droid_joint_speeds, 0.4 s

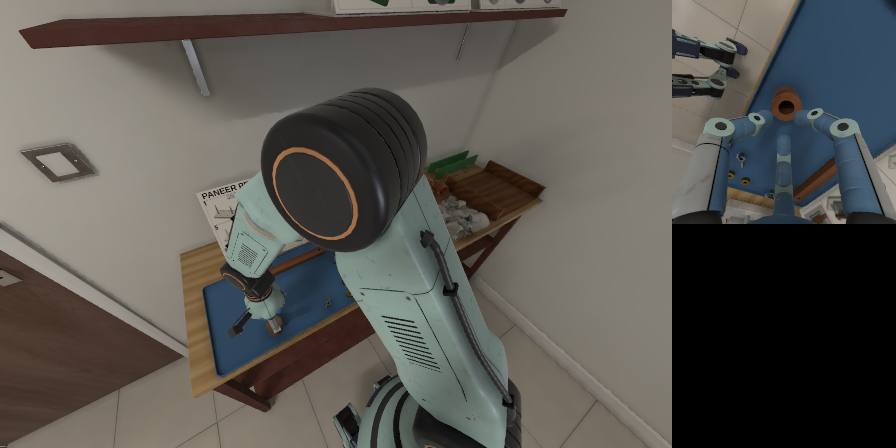R joints -28 22 121 -8 30 35, 350 195 85, 1 0 -100, 100 0 1, 28, tips 0 -23 146, 19 11 146, -19 11 147. Torso joints 280. Base. Camera 42 170 712, 61 -35 -71, -50 -86 0

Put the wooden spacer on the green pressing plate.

[-0.01, 0.01, -0.02, 0.00, 0.01, 0.02, 0.80, 0.000, 0.000, 0.000, 0.000, 0.000, 0.000, 0.000, 0.000, 0.000, 0.000, 0.000, 0.000, 0.000]
